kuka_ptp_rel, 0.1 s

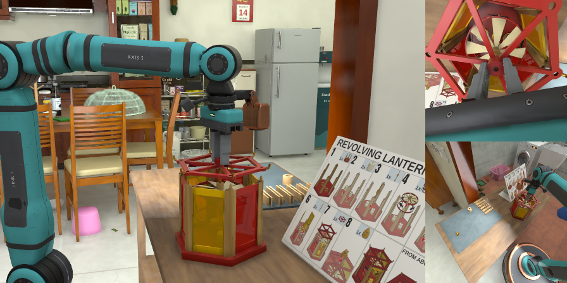R joints 33 -8 101 0 87 -49, 494 -278 222, 0 0 -100, -27 96 0, 23. Camera 124 -1265 491, 33 92 -21, 94 -33 1

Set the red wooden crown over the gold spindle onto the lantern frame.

PTP_REL {A1 0.01, A2 -0.01, A3 0.66, A4 0.00, A5 -0.65, A6 -0.01}
GRIP(0.0)
